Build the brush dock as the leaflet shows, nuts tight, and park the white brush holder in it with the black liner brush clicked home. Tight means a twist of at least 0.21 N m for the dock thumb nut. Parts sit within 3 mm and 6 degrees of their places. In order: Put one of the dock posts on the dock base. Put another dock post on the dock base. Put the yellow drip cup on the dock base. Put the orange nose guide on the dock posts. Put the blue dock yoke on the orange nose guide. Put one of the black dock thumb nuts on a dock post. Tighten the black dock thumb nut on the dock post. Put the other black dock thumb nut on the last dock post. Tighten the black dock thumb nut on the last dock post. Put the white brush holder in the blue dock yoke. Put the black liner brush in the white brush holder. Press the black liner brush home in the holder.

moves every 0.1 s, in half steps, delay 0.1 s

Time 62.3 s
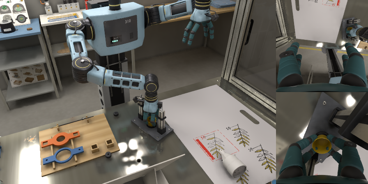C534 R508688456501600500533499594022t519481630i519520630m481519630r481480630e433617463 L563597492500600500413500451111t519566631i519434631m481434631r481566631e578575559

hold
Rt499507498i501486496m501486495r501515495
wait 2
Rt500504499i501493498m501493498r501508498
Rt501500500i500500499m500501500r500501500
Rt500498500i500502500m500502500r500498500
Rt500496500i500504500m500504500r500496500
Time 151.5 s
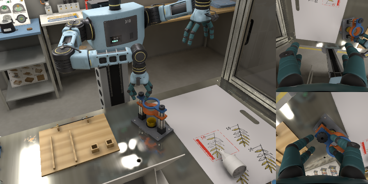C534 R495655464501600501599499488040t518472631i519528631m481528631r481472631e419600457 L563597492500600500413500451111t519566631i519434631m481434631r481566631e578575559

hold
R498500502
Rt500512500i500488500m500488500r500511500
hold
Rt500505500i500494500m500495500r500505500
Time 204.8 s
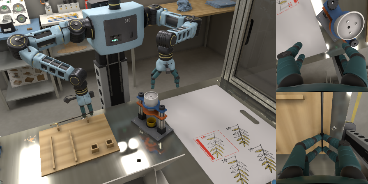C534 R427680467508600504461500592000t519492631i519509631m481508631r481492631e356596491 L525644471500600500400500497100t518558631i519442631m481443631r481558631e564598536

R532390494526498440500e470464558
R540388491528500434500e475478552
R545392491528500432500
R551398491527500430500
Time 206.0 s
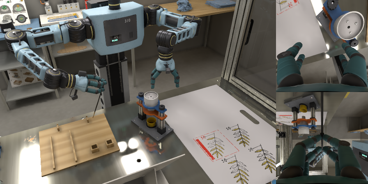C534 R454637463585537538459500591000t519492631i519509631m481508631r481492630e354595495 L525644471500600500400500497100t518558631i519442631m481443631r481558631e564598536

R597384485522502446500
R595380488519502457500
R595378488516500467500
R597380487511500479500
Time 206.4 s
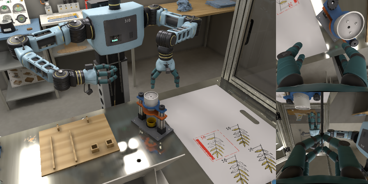C534 R469618461591508541459500591000t519492631i519509631m481508631r481492630e360598486 L525644471500600500400500497100t518558631i519442631m481443631r481558631e564598536

R603386487e560502436
R611406487e570498433
R619430486e582494430
R617458488500502498500i500491496r500507498
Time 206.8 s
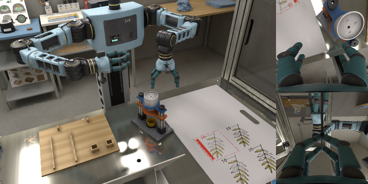C534 R485601458591501542458500591000t519492631i519509631m481508631r481492630e368599477 L525644471500600500400500497100t518558631i519442631m481443631r481558631e564598536

R609480489
R592492490
R574496493
R548498497
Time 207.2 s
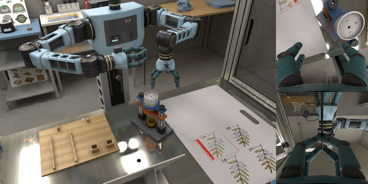C534 R503597455591500542458500591000t519492631i519508631m481508631r481492631e384599466 L525644471500600500400500497100t518558631i519442631m481443631r481558631e564598536

hold
hold
hold
hold
R504512504
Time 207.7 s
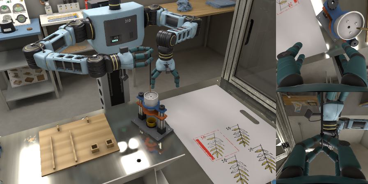C534 R506597455591500541459500591000t519492631i519508631m481508631r481492631e386599465 L525643471500600500400500497100t518558631i519442631m481443631r481558631e564598536

R506522504
R506530504
R504528504
R500520504
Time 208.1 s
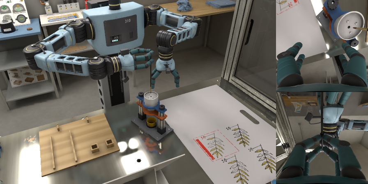C534 R507601455591500541459500591000t519492631i519508631m481508631r481492631e387601465 L525644471500600500400500497100t518558631i519442631m481443631r481558631e564598536

hold
hold
hold
hold
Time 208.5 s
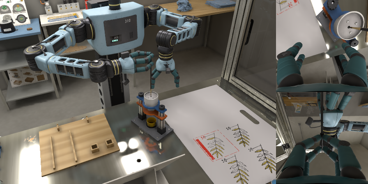C534 R507603455591500541459500591000t519492631i519508631m481508631r481492631e387601465 L525644471500600500400500497100t518558631i519442631m481443631r481558631e564598536

R502500502
R502502502
R500506502
R500510504
R500514504
R500518504
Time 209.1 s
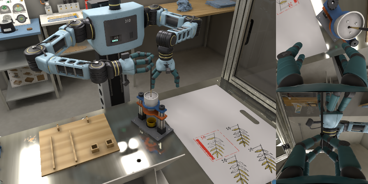C534 R507604455591500541459500591000t519492631i519508631m481508631r481492631e387602465 L525644471500600500400500497100t518558631i519442631m481443631r481558631e564598536

R500518504
R500516502
R500512502
R500510502
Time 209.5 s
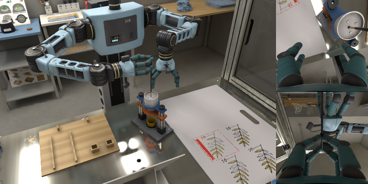C534 R507607455591500541459500591000t519492631i519508631m481508631r481492631e387603465 L525644471500600500400500497100t518558631i519442631m481443631r481558631e564598536

hold
R500502504
Ri500492496r500508496
hold
hold
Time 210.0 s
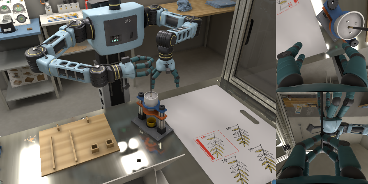C534 R507608455591500541459500591000t519492631i519508631m481508631r481492631e387603465 L525644471500600500400500497100t518558631i519442631m481443631r481558631e564598536

R500508504
R500520504
R498536504500500498500
R498550504
R498566504
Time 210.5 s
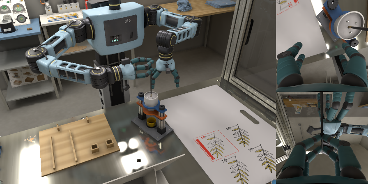C534 R507611455591500541459500591000t519492631i519508631m481509631r481492631e387605465 L525644471500600500400500497100t518558631i519442631m481443631r481558631e564598536

R498580504
R500590504498500500500
R500594504e518534501
R500592504
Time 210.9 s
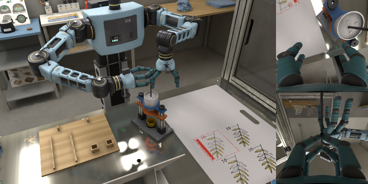C534 R506622455591499541459500591000t519492631i519508631m481509631r481492631e388610466 L525644471500600500400500497100t518558631i519442631m481443631r481558631e564598536

R500584504
R500568504
R500552502
R500536502
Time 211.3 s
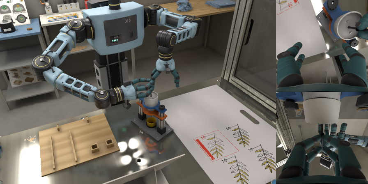C534 R507636455591499541459501591000t519492631i519508631m481509631r481492631e391615466 L525644471500600500400500497100t518558631i519442631m481443631r481558631e564598536

R500524502
hold
hold
hold
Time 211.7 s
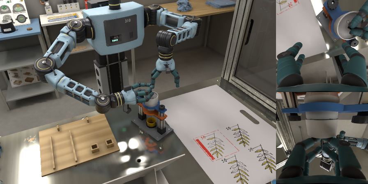C534 R507641455591499541459501591000t519492631i519508631m481509631r481492631e392617466 L525644471500600500400500497100t518558631i519442631m481443631r481558631e564598536

hold
Rt500503499i500494498m500494498r500506498
Rt500501499i500498499m500498499r500502499
Rt500499500i500501500m500501500r500499500
Rt500497500i500503500m500503500r500497500
Rt500495500i500505500m500505500r500495500
Rt500485500i500514500m500514500r500485500
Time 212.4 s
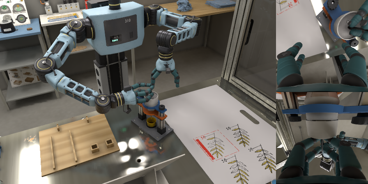C534 R507641455591500541459501591004t519490631i519511631m481511631r481490631e392617466 L525644471500600500400500497100t518558631i519442631m481443631r481558631e564598536

Rt500488500i500512500m500512500r500487500
Rr500491500
hold
Ri500501500
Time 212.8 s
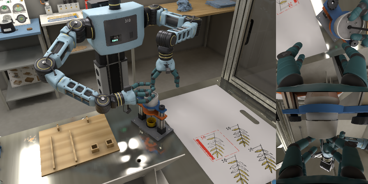C534 R507641455591500541459501591029t519477631i519523631m481523631r481478631e392617466 L525644471500600500400500497100t518558631i519442631m481443631r481558631e564598536

R498498502 L498498500
R478498493 L481496485
R453498483498500502500 L462492466
R424496469493500516500 L440492448500502500500
R405490460484500533500 L425496435
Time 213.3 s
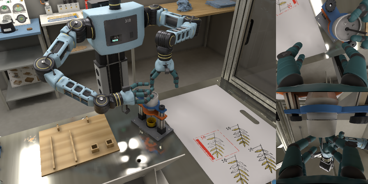C534 R504641454591500541459501591030t519477631i519523631m481523631r481477631e390617467 L523643469500600500400500497100t518558631i519442631m481443631r481558631e562597534

R401486459479500548500 L423512435
R407484460476500554500 L432530444
R418484465479500549500 L453544463
R430484471483500541500 L475550480
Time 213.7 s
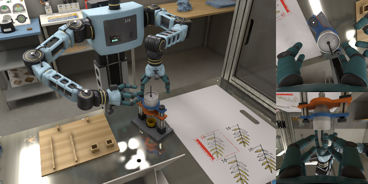C534 R487640446588526539459501591030t519477631i519523631m481523631r481477631e379605470 L510645458500600501400500497100t518558631i519442631m481443631r481558631e546597524

R452488479488500527500 L489550491
R473492490 L496544498
L498536502
L500528502
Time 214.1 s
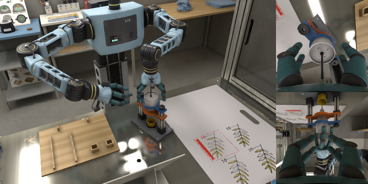C534 R479639443584541537459501591030t519477631i519523631m481523631r481477631e376601471 L508653456500600501400500497100t518558631i519442631m481443631r481558631e544600523

L502520502
L502516504
L500514504
L500516504
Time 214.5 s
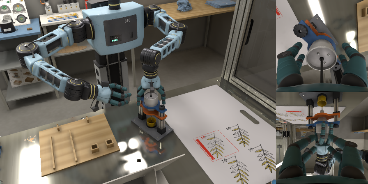C534 R479639443583542537459501591030t519477631i519523631m481523631r481477631e376601471 L508656455500600500400500497100t518558631i519442631m481443631r481558631e544602523

L502518502
L502520502
hold
hold
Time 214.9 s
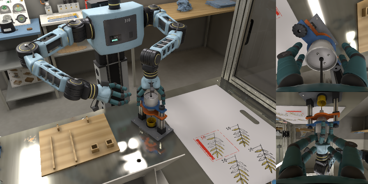C534 R479639443583541537459501591030t519477631i519523631m481523631r481477631e376601471 L507657456500600500400500498100t518558631i519442631m481443631r481558631e544602523

hold
hold
R504500500
hold
R504500500
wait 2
L502486502t500489500i500512500m500511500r500489500
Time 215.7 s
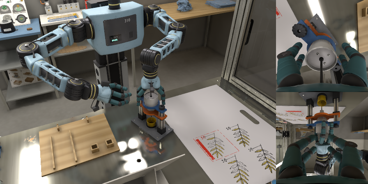C534 R479639443583541537459501591030t519477631i519523631m481523631r481477631e376601471 L507657456500600500400500498100t518558631i519442631m481443631r481558631e544602523

L502454502
L502426502t500489500i500511500m500511500r500489500
L501408508t500489500i500511500m500511500r500489500
L499416518t500489500i500511500m500511500r500489500
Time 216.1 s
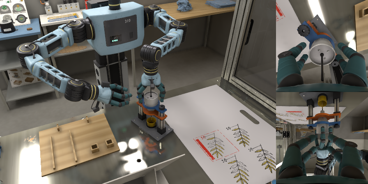C534 R480639442583541537459501591030t519477631i519523631m481523631r481477631e376601471 L508650455500600500400500497077t518547631i519453631m481453631r481547631e544599523

L500434528t500489500i500511500m500511500r500489500
L500458530t500489500i500511500m500511500r500489500
L500474528t500488500i500512500m500512500r500488500
L501488520t500488500i500512500m500512500r500488500
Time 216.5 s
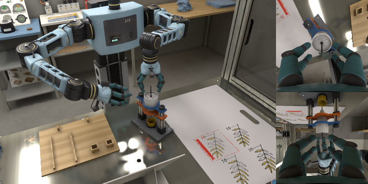C534 R479639443583541537459501591030t519477631i519523631m481523631r481477631e376601471 L507640459500600499400500497051t518533632i519466631m481466632r481535631e546594524

Lt500487500i500512500m500512500r500488500
L501498508t500488500i500513500m500513500r500487500
Lt500494500i500508500m500506500r500492500
Lt500496499i500506499m500507499r500494499
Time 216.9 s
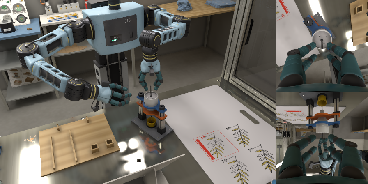C534 R479639443583541537459501591030t519477631i519523631m481523631r481477631e376601471 L507639460500600500400500497020t518517632i519481632m481481632r481519632e548594525

Lt500496498i500505498m500506498r500495498
Lt500494500i500505500m500506500r500494500
Lt500496500i500504500m500505500
Lt500497501i500503501m500504501
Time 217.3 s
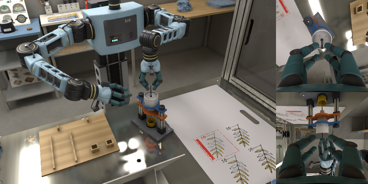C534 R479639443583541537459501591030t519477631i519523631m481523631r481477631e376601471 L507639460500600500400500497011t518513631i519485631m481486631r481515631e548594525

Lt500495500i500504500m500505500r500495500
Li500505500m500505500r500494500
Lt500495500i500505500m500506500r500494500
Lt500498500i500502500m500505500r500495500
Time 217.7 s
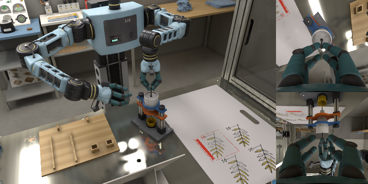C534 R479639443583541537459501591030t519477631i519523631m481523631r481477631e376601471 L507639460500600500400500497002t518508631i519489631m481492631r481508631e548594525

Lt500498499i500503499m500502499r500497499
Lt500496498i500507497m500505497r500494497
hold
L500498502t500494498i500508497m500506497r500494497
L500494502
L500492502t500495498
L500490502
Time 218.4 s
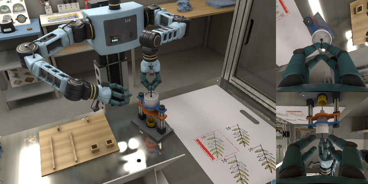C534 R479639443583541537459501591030t519477631i519523631m481523631r481477631e376601471 L507639460500600500400500497001t518507631i519490631m481493630r481506631e548594525

hold
hold
hold
hold
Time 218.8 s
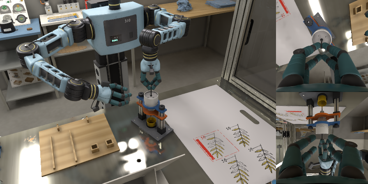C534 R479639443583541537459501591030t519477631i519523631m481523631r481477631e376601471 L507638460500600500400500497001t518507631i519490631m481493630r481506631e548593525

L500500504
L500504504
L498506504
L498508504
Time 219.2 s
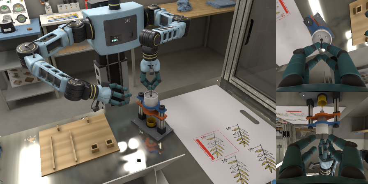C534 R479639443583541537459501591030t519477631i519523631m481523631r481477631e376601471 L507638460500600500400500497001t518507631i519490631m481493630r481506631e548593525

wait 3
Lt500497499i500506498m500505499r500496499
Lt500499499i500502499m500502499r500499499
Lt500501500i500499500m500499500r500501500
Lt500503500i500497500m500497500r500503500
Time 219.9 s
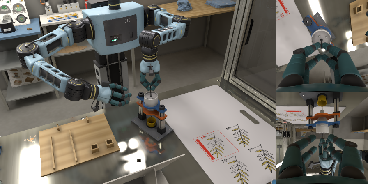C534 R479639443583541537459501591030t519477631i519523631m481523631r481477631e376601471 L507639460500600500400500497003t518508631i519489631m481493631r481507631e548594525

Lt500505500i500495500m500494500r500505500
Lt500518500i500483499m500484500r500516500
Lt500519500m500481500r500519500
Li500488500
Lt500506500i500495500
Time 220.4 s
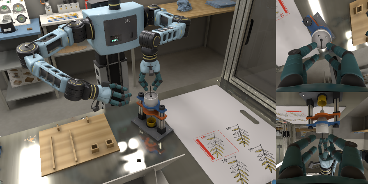C534 R479639443583541537459501591030t519477631i519523631m481523631r481477631e376601471 L507639460500600500400500497033t518525631i519475631m481478631r481522631e548594525

hold
L500494502
L500470502
L506440506
